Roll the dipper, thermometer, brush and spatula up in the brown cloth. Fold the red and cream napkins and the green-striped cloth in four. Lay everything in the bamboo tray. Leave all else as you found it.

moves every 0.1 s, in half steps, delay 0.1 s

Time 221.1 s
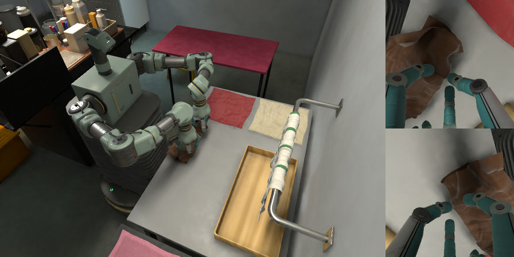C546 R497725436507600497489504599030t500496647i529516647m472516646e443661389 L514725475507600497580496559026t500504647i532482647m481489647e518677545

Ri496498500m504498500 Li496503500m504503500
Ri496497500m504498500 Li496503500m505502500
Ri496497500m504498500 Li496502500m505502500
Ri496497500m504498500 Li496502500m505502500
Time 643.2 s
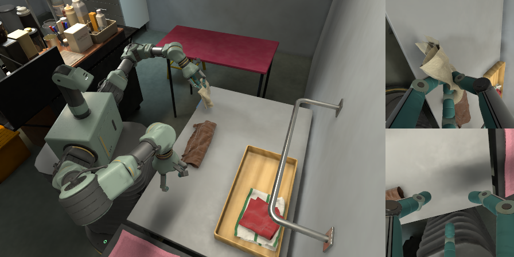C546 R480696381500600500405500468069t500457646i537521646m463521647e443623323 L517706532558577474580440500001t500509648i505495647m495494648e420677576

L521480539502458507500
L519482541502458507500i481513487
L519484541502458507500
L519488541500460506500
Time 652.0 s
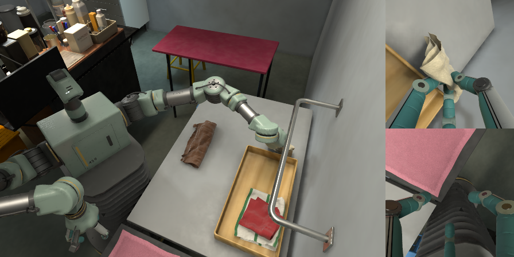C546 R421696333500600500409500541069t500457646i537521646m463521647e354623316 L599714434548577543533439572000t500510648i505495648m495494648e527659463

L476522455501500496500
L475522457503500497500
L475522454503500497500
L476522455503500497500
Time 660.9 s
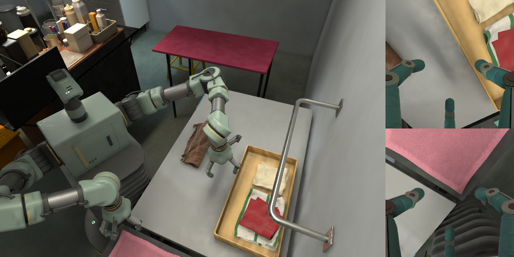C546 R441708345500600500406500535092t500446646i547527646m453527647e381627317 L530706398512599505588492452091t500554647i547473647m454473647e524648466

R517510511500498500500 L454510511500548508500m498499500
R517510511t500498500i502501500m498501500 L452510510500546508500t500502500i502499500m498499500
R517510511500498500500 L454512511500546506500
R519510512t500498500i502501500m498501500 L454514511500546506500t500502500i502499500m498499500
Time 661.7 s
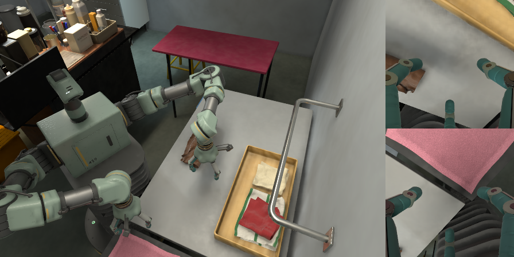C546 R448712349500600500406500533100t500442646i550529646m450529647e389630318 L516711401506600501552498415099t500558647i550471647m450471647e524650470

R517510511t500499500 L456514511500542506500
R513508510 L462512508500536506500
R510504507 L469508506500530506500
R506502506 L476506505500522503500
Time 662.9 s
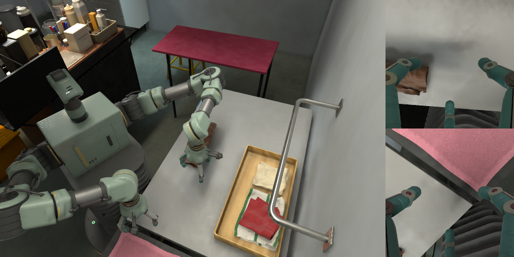C546 R453715351501600500405501532102t500440646i551529646m449529647e394631320 L506715404500600500520500402103t500559647i551471647m449470647e525652472

B493527541
R503496508499498501500 B489538556
B487545567
B485550573
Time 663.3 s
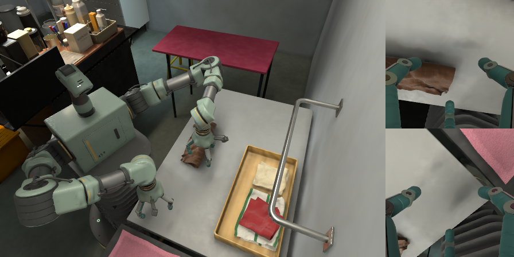C546 R468715369501600501402500520102t500440646i551529646m449529647e410631329 L515715428500600500532500405103t500559647i551471647m448470647e525652493

B485550575
B486548571
B488543564
B490535552
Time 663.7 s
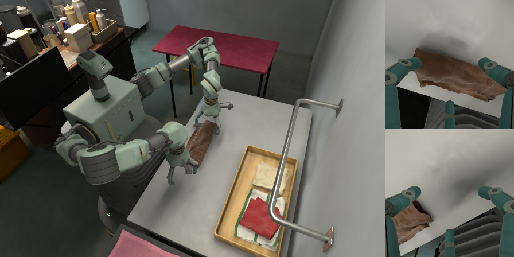C546 R490715404500600500400500499102t500440646i551529646m449529647e441631353 L524715472500600500550500414103t500559647i551471647m448470647e521652536

B493525537
B496513520
hold
hold
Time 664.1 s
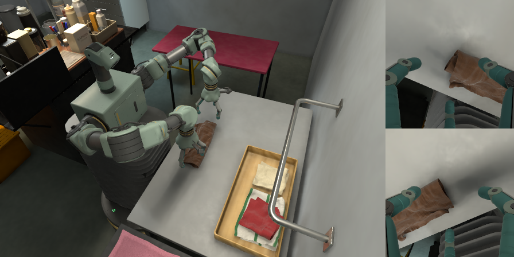C546 R497715421500600500400500490102t500440646i551529646m449529647e455631368 L525715492500600500558500419103t500559647i551471647m448470647e515652560

hold
hold
hold
hold
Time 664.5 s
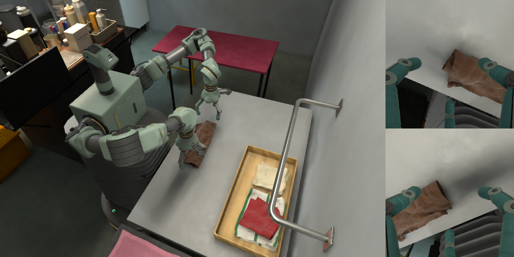C546 R497715420500600500400500490102t500440646i551529646m449529647e455631368 L525715490500600500558500418103t500559647i551471647m448470647e514652560

hold
R497498497
hold
hold
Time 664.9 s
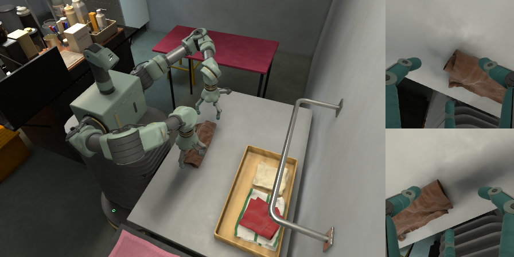C546 R497715420500600500400500490102t500440646i551529646m449529647e456631369 L525715491500600500558500418103t500559647i551471647m448470647e514652560

hold
R500502500t500499500i501501500m499501500 L499502501t500501500i501499500m499499500
R501508499500498500500t500498500i502502500m498501500 L500508503500498500500t500502500i502499500m498499500
R503518497500496500500 L500516506500496500500
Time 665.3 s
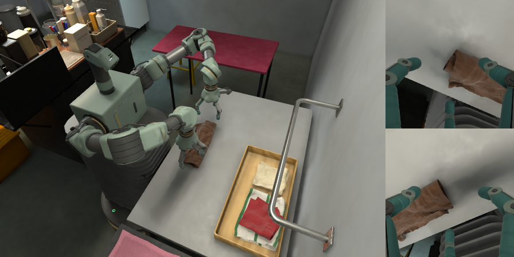C546 R497715421500600500400500490103t500440646i551529646m449530647e456631369 L525715491500600500558500418104t500560647i552470647m448470647e514652560

R504526498500494500500t500497500i503502500m497502500 L503524508500494500500t500503500i503498500m497498500
R506536500500494500500 L503534511500492500500m498499500
R506542500500492500500t500498500i503501500m497501500 L503540511500492500500t500503500m498499500
R504546501500492500500 L502546510500492500500
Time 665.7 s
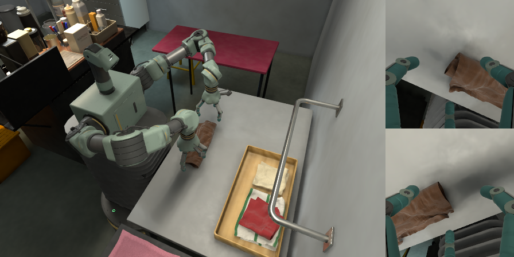C546 R498720420500600500401500488109t500437646i554532646m446531647e457634369 L526720492500600500561500420110t500563647i554469647m446469647e514655561

R501548499t500499500 L500548506t500501500
R500548500 L499548501500496500500
R499548499 L497548500
R497544500 L497544500
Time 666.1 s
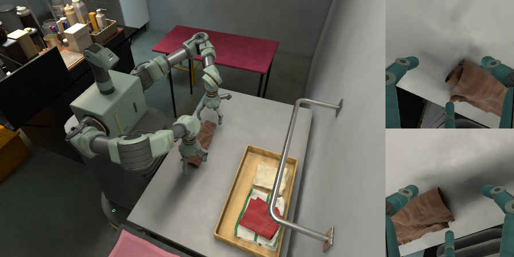C546 R499728421500600500401500485112t500436646i555532646m445531647e461639369 L526728493500600500563500422111t500564647i555468647m445468647e515659562

R497538500 L497538500
R497528500 L497528500
R497520500 L499520499
R496512499 L499510499
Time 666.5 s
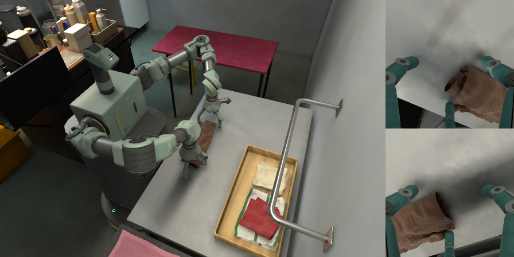C546 R499734421500600500401500484112t500436646i555532646m445531647e463643369 L526734493500600500563500423111t500564647i555468647m445468647e516663562

hold
R496500499500498500500
R499498499
hold
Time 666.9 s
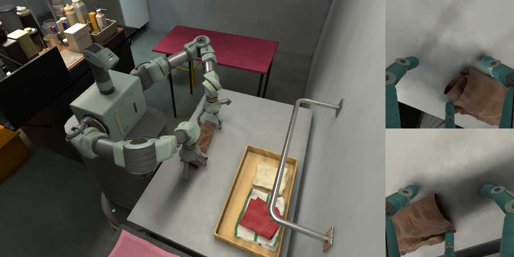C546 R499735421500600500401500484112t500436646i555532646m445531647e463644369 L526735493500600500563500423111t500564647i555468647m445468647e516663562

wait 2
Rt500501500i499500500m501500500 Lt500497500i498501500m503501500
R497498500 L496498499t500493500i493504500m508504500
Rt500503500i496498500m503499500 L497498497t500498500i499500500m501500500
R499498501t500509501i489493501m510494501 L496498496t500493500i492505500m508505500
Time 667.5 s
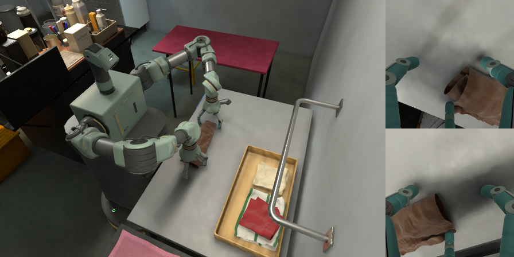C546 R499735421499600500401500484111t500437646i555532646m445532647e463644369 L526735493500600500563500423106t500561647i553469647m448470647e516663562

R497498503t500504500i496497500m504498500 Lt500500499i499500500m500500499
R499498504t500502500 L496498496t500499500i495503500m505503500
R499498504t500501500i495497500m504498500 L496498496t500493500i489507499m511507499
R499498504t500499500i498499500m502499500 L496498493t500499500i500500499m501501500
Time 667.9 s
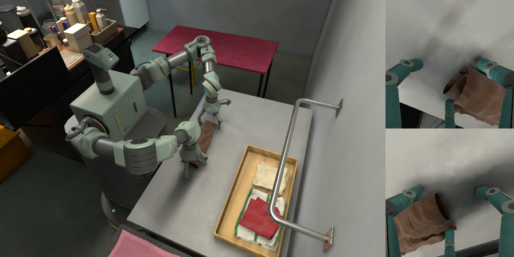C546 R499735421499600500401500484098t500442647i549528647m450529647e464644369 L526736493500600500563500423097t500558646i548472647m452472647e516663561

R500498503t500503500i496498500m504498500 Lt500494500i494504500m507504500
R499498504t500504500m503498500 L496498493t500500499i502499500m498498500
R500500506t500505500i496498500m504498500 Lt500497500i498501500m502501500
Rt500504500i496498500m504498500 L496498496t500496500
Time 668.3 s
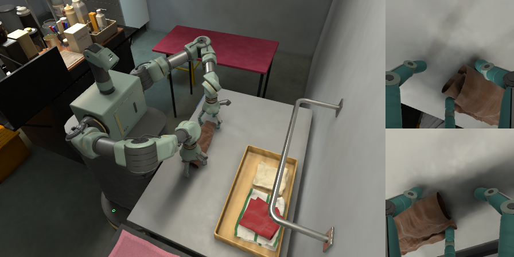C546 R499735422500600500401500484092t500444647i546526647m453527647e464644370 L526736492500600500563500423085t500553647i543475647m458476647e517663560

R500500506t500509500i496498500m504498500 L496498496t500495500i496502500m503502500
Rt500503500i496498500m504498500 L496498493t500495500
R499498504t500505500i496498500m504497500 Lt500495500i496502500m504503500
R500498503t500505500i496497500m504497500 L496496493t500495500i496502500m504502500
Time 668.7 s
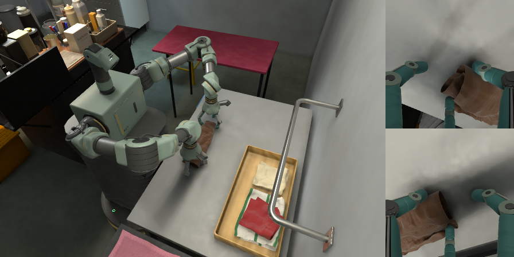C546 R500736423499600500401500484081t500452647i542524647m458525647e465645371 L525736491500600500563500423079t500549646i541476647m459476647e517663560

R499498504t500505500i496497500m504497500 L497496494t500495500i496503500m504503500
R499498504t500505500i496497500m504498500 L496496493t500495500i496503500m504502500
R499498504t500505500i496498500m505498500 Lt500495500i496503500m504503500
R499498504t500505500i495498500m505497500 L494498494t500495500i496502500m504503500
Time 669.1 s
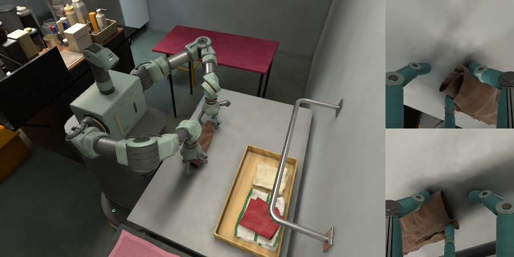C546 R500736423499600500401499484071t500456647i537521647m462522647e465645371 L525736490500600500563500423069t500543646i537479647m464479647e518663559

R499498504t500505500i495498500m505497500 L496498496t500495500i495502500m504503500
R500496506t500506500i496498500m505497500 L494498494t500495500i495502500m505502500
Rt500506500i496497500m505497500 Lt500495500i495502500m505502500
R500496506t500506500i496497500m505497500 L496496493t500495500i496503500m505502500
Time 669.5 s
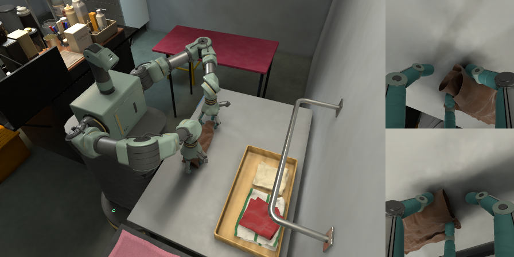C546 R500736424499600500401500484059t500463647i532519647m467519647e466645372 L525736490500600500563500423057t500537646i532482647m468482647e518663558

Rt500506500i496497500m505497500 Lt500495500i496503500m504503500
R499498504t500506500i496498500m505497500 L496496493t500495500i496503500m504503500
R500498503t500506500i495498500m505497500 Lt500495500i496503500m504503500
R499498504t500506500i495498500m505497500 L496498493t500495500i495502500m505503500
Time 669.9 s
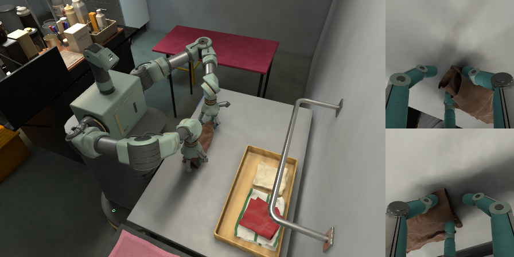C546 R500736425499600500401499484046t500470647i528516647m473516647e466645372 L525736489500600500563500423046t500531646i527485647m473485647e518663558

R499498504t500506500i491495500m505497500 Lt500495500i495502500m505502500
R499498504t500506500i496497500m505497500 L496498493t500495500i495502500m505502500
R500498503t500506500i496497500m505497500 Lt500495500i496503500m505503500
R502498504t500505500i495497500m505497500 L496496493t500495500i496503500m505503500
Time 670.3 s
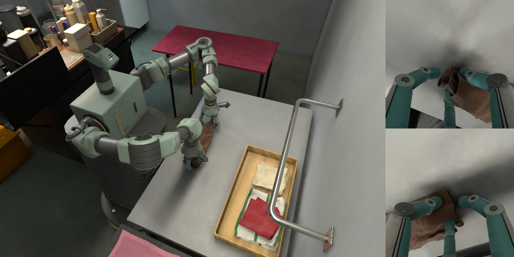C546 R501736426499600500401499484032t500477647i521512647m478512647e466645373 L524736488500600500563500423034t500525647i522487647m478487647e519663557

Rt500506500m505497500 Lt500495500i496503500m505503500
R499498504t500505500i495497500m506497500 L496496493t500495500i495503500m505503500
R499498504t500506500i495497500m506497500 Lt500495500i495503500m505503500
R499498504t500505500i495497500m506497500 L496498496t500495500i495503500m505503500
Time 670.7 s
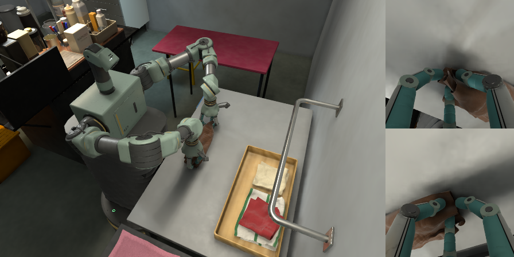C546 R501736426499600500401499484019t500484647i516509647m484509647e467645374 L524736487500600500563500422022t500519647i517490647m484490647e519663556

R499498504t500506500i495497500m506496500 L496498496t500495500i495503500m505503500
R499498504t500506499i495497499m506496499 L496498496t500495500i495503500m505503500
Rt500506499i495497499m506496499 Lt500495500i495503500m505503500
Rt500506500i495497500m506496499 Lt500495500i495503500m506503500
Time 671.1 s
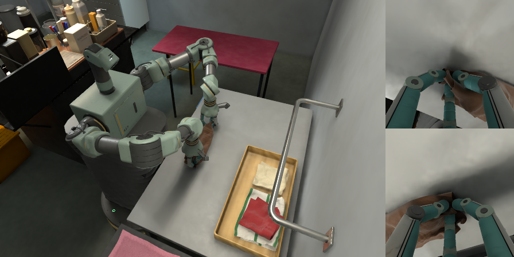C546 R501736427499600500401500484006t500491647i511506647m490506648e467645374 L524736487500600500563500423011t500513647i512493647m489493647e520663555

Ri495498500m506496499 L497498497t500494499i494503499m506503499
Rt500507499i495497499m503498498 Lt500494499i494503499m506504499
R497496500t500502499i493496499 Lt500493499i494504499m507504499
Rt500502498i494497499 Lt500498499i493504499m507505499
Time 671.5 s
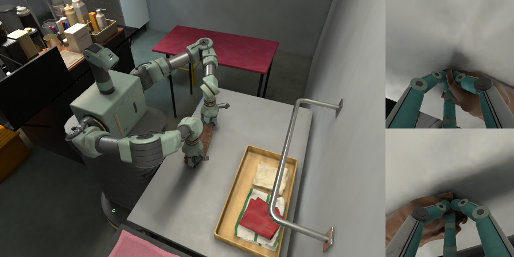C546 R501736427500600500401500484003t500492649i509505648m491506649e467645374 L524736486500600500563500423003t500510648i508495648m493495648e520663555

Rt500511494i488493493m513491493 Lt500492496i491506495m510506494
Rt500518490i481489486m521487487 Lt500484492i482511488m519512487
Rt500522487i476486480m526484481 Lt500477488i475515481m526515480
Rm526484481 Lt500477487i474516480m526516479
